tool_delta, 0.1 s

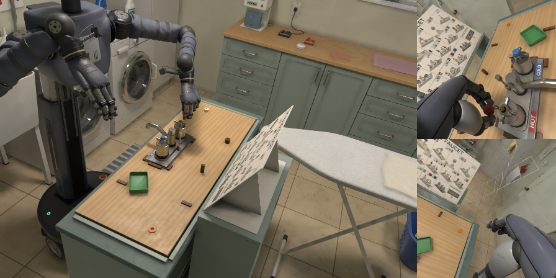R -251 516 827, 0 100 0, 83 0 -55, 96, tips 15 -12 123, 21 106 124, 4 106 125, -13 107 122, -28 104 102. L -5 772 1237, 0 100 0, -35 0 94, 13, tips 14 -32 124, 24 -61 125, 6 -61 125, -10 -43 56, -22 -42 51. Base. Camera 1774, 7 58 81, 99 -12 0

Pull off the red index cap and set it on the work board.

R500500500 L461501522500500500487t501496499i500503499m500502500r500501502l501501502 B500500500
